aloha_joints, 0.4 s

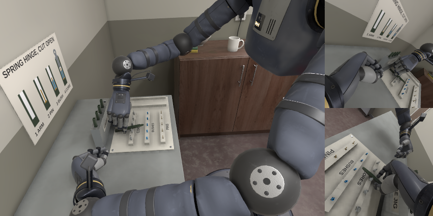R joints 44 19 -54 76 70 -64 -55, 549 -20 19, 11 0 -99, 3 100 0, 8, tips 14 31 124, 15 63 125, 7 44 74, -10 40 66, -21 39 60. L joints 44 30 -51 45 135 -63 -26, 592 139 67, -37 -86 -34, -92 40 0, 0, tips 14 -41 124, 21 -51 125, 4 -49 125, -12 -51 122, -28 -53 110. Torso joints 791. Base. Camera 436 547 499, -4 -81 -58, -100 7 -3
[0.763, 0.521, -0.888, 0.790, 2.362, -1.107, -0.460, 0.00, 0.014, -0.041, 0.124, 0.021, -0.051, 0.125, 0.004, -0.049, 0.125, -0.012, -0.051, 0.122, -0.028, -0.053, 0.110, 0.761, 0.336, -0.939, 1.322, 1.218, -1.114, -0.961, 0.08, 0.014, 0.031, 0.124, 0.015, 0.063, 0.125, 0.007, 0.044, 0.074, -0.010, 0.040, 0.066, -0.021, 0.039, 0.060, 0.791, 0.000, 0.000, 0.000]

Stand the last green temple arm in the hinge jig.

[0.763, 0.521, -0.888, 0.790, 2.362, -1.107, -0.460, 0.00, 0.015, -0.043, 0.123, 0.020, -0.048, 0.124, 0.004, -0.049, 0.124, -0.012, -0.051, 0.122, -0.027, -0.054, 0.110, 0.761, 0.337, -0.939, 1.323, 1.218, -1.114, -0.960, 0.00, 0.016, 0.039, 0.125, 0.016, 0.054, 0.126, 0.007, 0.044, 0.074, -0.010, 0.040, 0.065, -0.021, 0.040, 0.060, 0.791, 0.000, 0.000, 0.000]
